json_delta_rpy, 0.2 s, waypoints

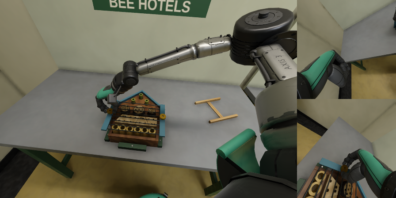R 489 -66 112, 0 0 -100, 68 74 0, 19, tips 15 27 124, 25 61 125, 7 59 126, -10 42 56, -22 41 51. L 410 338 272, 0 0 -100, -99 16 0, 0, tips 22 -44 80, 17 -48 125, 6 -43 74, -10 -41 66, -22 -39 60. Base. Head -28 39. Camera 117 -39 513, 62 -37 -69, -47 -88 5

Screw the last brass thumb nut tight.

{"right": {"position": {"x": -1.6, "y": -0.5, "z": -0.3}, "rotation": {"roll": 0.1, "pitch": 0.3, "yaw": -19.8}, "grip": 0.03, "thumb": {"thumb_x": 1.9, "thumb_y": 18.4, "thumb_z": -5.7}, "index": {"index_x": -2.8, "index_y": -11.3, "index_z": -4.1}, "middle": {"middle_x": -1.3, "middle_y": -12.4, "middle_z": -5.8}, "ring": {"ring_x": -0.5, "ring_y": -0.5, "ring_z": 0.6}, "little": {"little_x": 0.4, "little_y": 0.1, "little_z": -0.2}}, "left": {"position": {"x": -0.9, "y": -1.0, "z": 0.3}, "rotation": {"roll": 0.1, "pitch": -0.1, "yaw": 0.0}, "thumb": {"thumb_x": 0.3, "thumb_y": -0.3, "thumb_z": 0.3}, "index": {"index_x": 0.0, "index_y": 0.3, "index_z": 0.3}, "middle": {"middle_x": -0.4, "middle_y": -0.1, "middle_z": 0.7}, "ring": {"ring_x": 0.1, "ring_y": 0.0, "ring_z": 0.3}, "little": {"little_x": 0.2, "little_y": 0.4, "little_z": 0.6}}, "base": {"forward": -0.1, "left": 0.0, "turn_left": 0.0}, "head": {"pan": 0.1, "tilt": 0.0}}
